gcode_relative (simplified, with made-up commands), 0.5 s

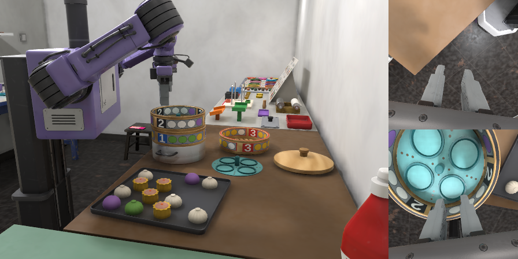R 300 81 1098, 0 -1 -100, 16 -99 1, 24. L 277 419 1091, 0 0 -100, -92 -40 0, 29. Base. Camera 396 -1025 1303, 1 96 -27, 100 -1 0

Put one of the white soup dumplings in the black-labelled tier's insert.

T1 G91 G1 X-0.5 Y1.1 Z-0.3 A0.2 B0.0 C-0.2 S16.8
